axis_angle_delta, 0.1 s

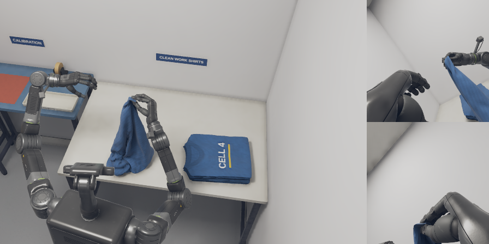R 541 28 1292, 22 96 15, 71 -27 66, 0, tips 15 40 125, 22 51 126, 5 51 126, -13 47 122, -28 49 110. L 549 262 1252, 24 -66 -71, -24 67 -70, 69, tips 15 -5 124, 21 -89 125, 4 -89 125, -12 -90 122, -27 -88 110. Base. Camera -467 -479 2444, 63 17 -76, 31 -95 4

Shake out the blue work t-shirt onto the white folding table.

right position: 0.1 -0.2 1.7; rotation: -0.80 0.61 0.00 7.3; thumb: 0.5 3.4 -1.7; index: -0.3 -2.0 -0.9; middle: 0.0 -0.9 -0.5; ring: 0.0 0.0 0.0; little: 0.0 0.1 0.0
left position: 0.0 0.0 0.0; thumb: 0.0 0.0 0.0; index: 0.0 0.1 0.0; middle: 0.0 0.0 0.0; ring: 0.0 0.0 0.0; little: -0.1 -0.4 -0.1
